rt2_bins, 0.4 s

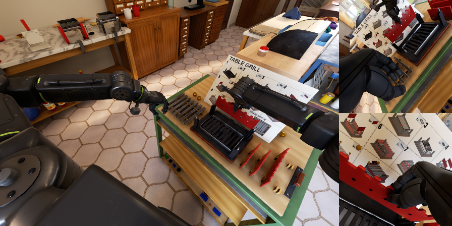R 663 -20 164, 2 4 -100, 92 -40 0, 0, tips 12 32 105, 20 43 106, 5 45 105, -9 36 47, -18 35 42. L 431 259 214, 8 -6 -99, -82 57 -10, 16, tips 13 -25 104, 20 -53 105, 5 -54 105, -8 -34 55, -18 -33 50. Base. Head 29 49. Camera 123 41 640, 57 32 -75, 49 -87 0

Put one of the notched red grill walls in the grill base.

0 128 126 125 126 128 128 255 128 128 128 128 128 128 128 128 128 128 128 128 128 128 128 128 128 128 128 128 128 203 128 128 128 128 128 128 128 128 128 128 128 128 128 128 128 128 128 128 128 128
